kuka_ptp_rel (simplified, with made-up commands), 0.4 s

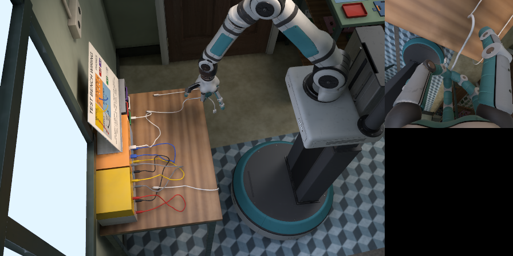R joints 25 42 117 0 21 94, 466 -190 937, 0 0 -100, -49 -87 0, 0, tips 0 -4 134, 89 -29 145, 6 5 136, -6 4 132, -89 -29 145. Torso joints 847. Base. Camera 628 781 2360, -5 -49 -87, -99 11 0

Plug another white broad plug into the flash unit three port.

PTP_REL {A1 -0.14, A2 11.28, A3 -4.93, A4 0.28, A5 -6.56, A6 0.26}
